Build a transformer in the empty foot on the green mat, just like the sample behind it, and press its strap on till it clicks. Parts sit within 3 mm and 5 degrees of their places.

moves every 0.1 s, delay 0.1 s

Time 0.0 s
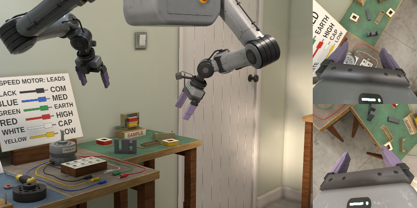C508 R528583720455587521476465591094e593517637 L441552706516584553593506463094e396503604

hold
B501497500
B504490500
B508479500
B512469500
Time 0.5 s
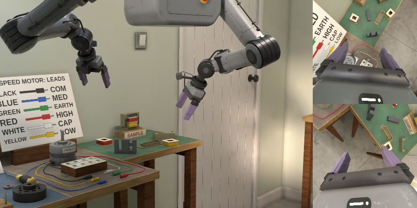C508 R529583722455587521476466591094e594517639 L442552708516584552593506463094e396503606

B516460501
B519453501
B521447500
B523442500
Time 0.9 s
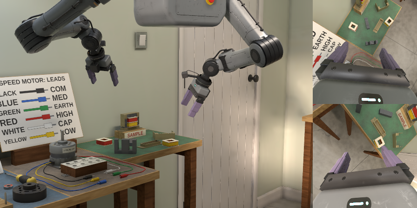C508 R536583741455587521476465591094e600517656 L449552727516584553593506463094e403503622

B524440501
B524439501
B523440501
B522443500
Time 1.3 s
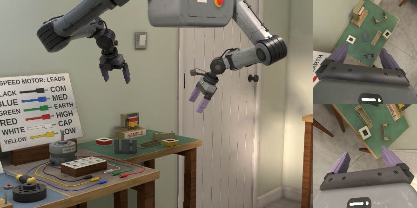C508 R547583768455587521475465591094e611517682 L460552754516584553593506463094e414503648

B521448500
B519454500
B515462501
B512470501
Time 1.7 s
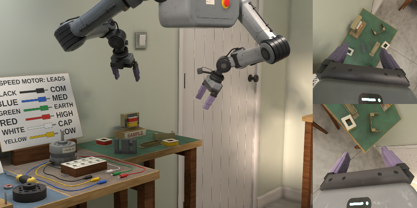C508 R556583790455587521475465591094e620517705 L469552776516584553593506463094e423503672

B508480500
B504490500
hold
hold
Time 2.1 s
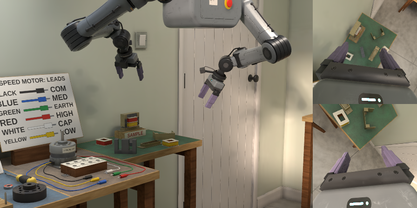C508 R559583798455587521475465590094e624517715 L472552783516584553593506463094e427503681

hold
hold
hold
hold
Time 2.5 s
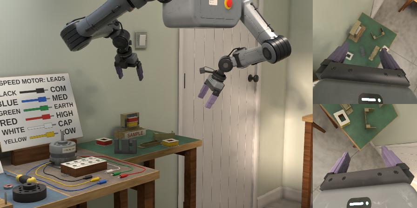C508 R559583797455587521475465590094e624517715 L472552783516584553593506463094e427503681

L493507487499499500500
L486515473497498500500
L480522463496498500500
L478523460496498500500
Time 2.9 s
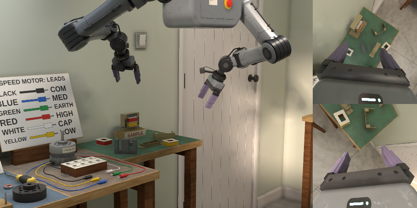C508 R559583797455587521475466591094e624517715 L468557775515585550594505465094e426503675

L477525457496498500500
L477525457496498501500
L477525457496497501500
L477524457496497500500
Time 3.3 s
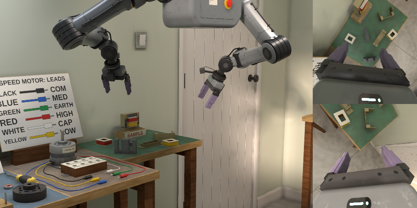C508 R559583797455587521475466591094e624517715 L458567756512588546595503468094e425501656

L477525457496498500500
L477525457496498500500
L477525457496497500500
L477524457496497501500
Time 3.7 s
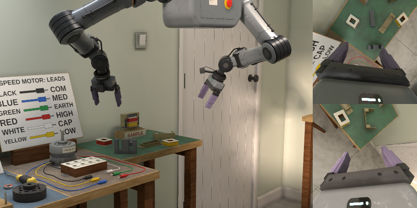C508 R559583797455587521475466591094e624517715 L448578737511591540596501471094e427496640

L477524457495498501500
L478524458495498500500
L481521464497498500500
L485516472498498500500
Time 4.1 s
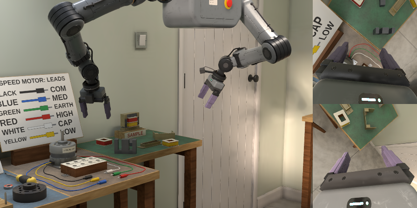C508 R559583797455587521475465591094e624517715 L438589719509593535597500475094e429490629

L491509485
L497502496
L500500500
hold
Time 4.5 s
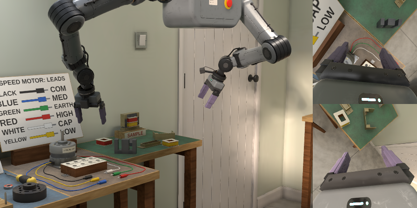C508 R559583797455587521475465590094e624517715 L435592713509594534597500476094e430488625

hold
R498500500500499500500
R494500500501498500500
R489500499502495501500
R483500498502492502500
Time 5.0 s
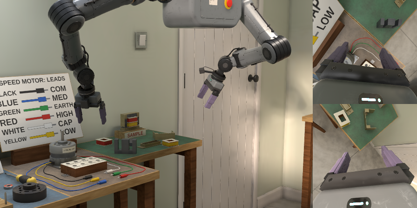C508 R558583797455587521474465590094e624517715 L436592713509594534597500476094e430488625

R478500497503490502500
R472500496505487502500
R466499495506485503500
R461498494507482503500
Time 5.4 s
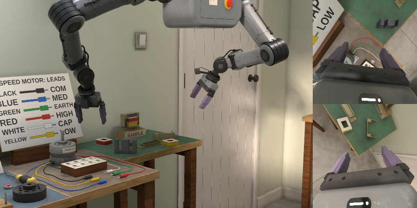C508 R548583796449584518462460583094e622520718 L436592713509594534597500476094e430488625

R457496492508480504500
R453494489510478505500
R450493486512475505500
R447491484513473505500
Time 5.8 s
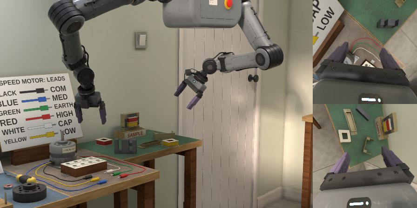C508 R529582792440579511442447562094e618525723 L435592713509594534597500476094e430488625

R445488482515471506500e482516519
R444486478517470506500
R444485473519468507500
R446483470521467508500
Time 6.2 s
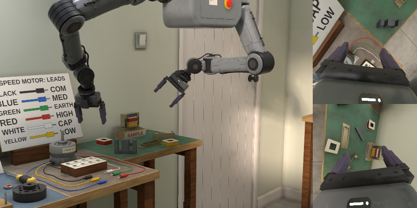C508 R505577783431572500429432519094e610532731 L435592713508594534597500476094e430488625

R448482467523466508500
R451481463525465508500
R455482459527463509500e477510525
R460483457528463510500e476508524
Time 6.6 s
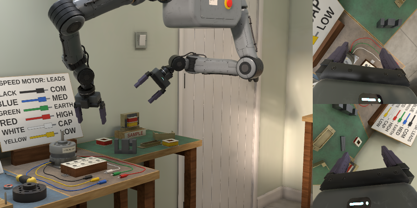C508 R482569768426566487443428459094e602538742 L435592713508594534597500476094e430488625

R465485454529462510500e476507526
R471488453530461511500e476505528
R477492454531461511500e477504528
R484496454532461511500e477502527
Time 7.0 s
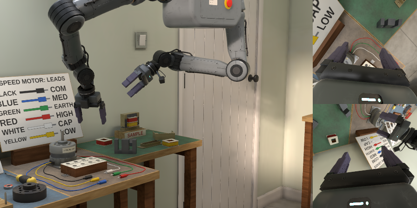C508 R467563748428563472493453412094e591541753 L435592713508594534597500476094e430488625

R490500456532461511500e478500527
R495505459533461511500e478499527
R500510463533461511500e479498526
R505515467532461511500e480496526
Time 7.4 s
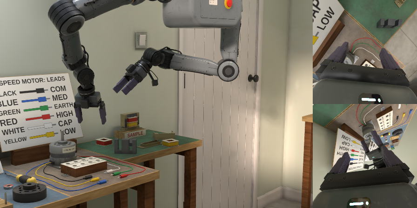C508 R462563729436568464551503414094e581541765 L435592713509594534597500476094e430488625

R509519473531462510500e481494526
R512522479531462509500e481493525
R515525485530463508500e482492524
R517528492529464507500e484491523
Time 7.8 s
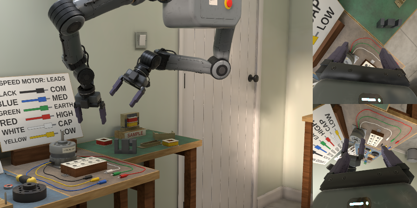C508 R465571717446576464584545468094e572538777 L435592713509594534597500476094e430488625

R518529498528465506500e484491521
R518530503527466505500e485490520
R518530508526468504500e487490519
R518529513524470502500e488490518
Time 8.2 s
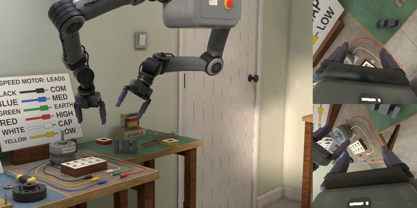C508 R473584715455585473577552536094e565534786 L435592713509594534597500476094e430488625

R518527516522472501500e489490516
R516525518520474501500e491490515
R515523520519476500500e492490514
R514521521517478499500e492491512
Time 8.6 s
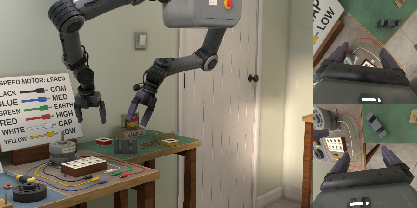C508 R481596722461591485550534579094e560530794 L435592713509594534597500476094e430488625

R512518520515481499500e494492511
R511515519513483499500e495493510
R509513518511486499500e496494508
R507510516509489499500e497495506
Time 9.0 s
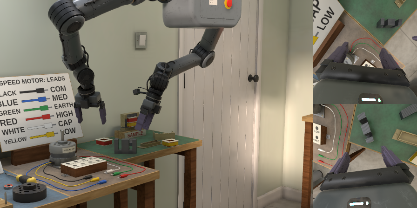C508 R486604731465594496523513596094e557526799 L436592713509594534597500476094e430488625

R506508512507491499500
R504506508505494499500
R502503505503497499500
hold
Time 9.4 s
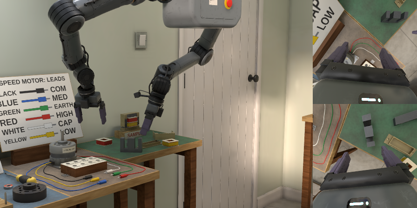C508 R489608737466594502509501600094e555524802 L435592713509594534597500476094e430488625

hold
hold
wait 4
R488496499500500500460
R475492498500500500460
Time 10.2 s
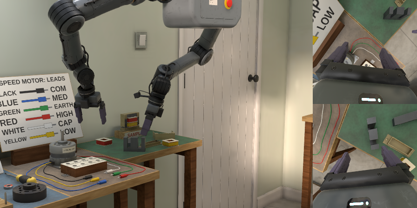C508 R489608737467594503508500600094e555524802 L435592713509594534597500476094e430488625

R465490498500500500460
R463492499
R472502500
R483511500
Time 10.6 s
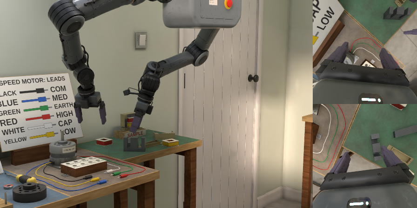C508 R475605736467594503508500600094e548524796 L435592713509594534597500476094e430488625

R494510500
hold
R500500501500500500467
hold
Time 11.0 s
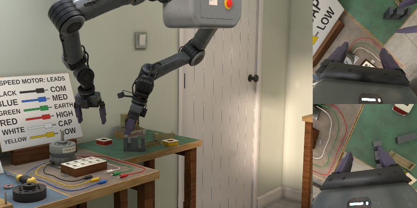C508 R471608736467594503508500600068e545524794 L435592713509594534597500476094e430488625

R500500500
hold
hold
R508497507
R517493515
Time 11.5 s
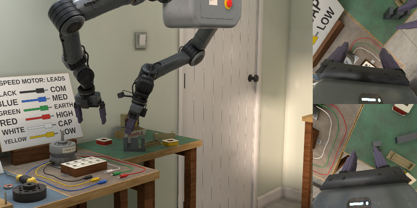C508 R471608736467594503508500600050e545524794 L435592713509594534597500476094e430488625

R524491522
R524492523500499499500e525497522
R513502516
R502513507
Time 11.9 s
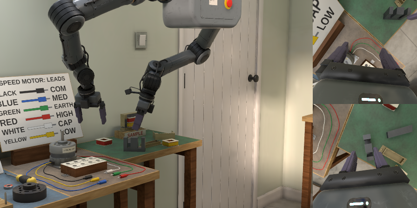C508 R480604745467595503508500600050e553522802 L436592713509594534597500476094e430488625

R498511502
hold
hold
R500500500
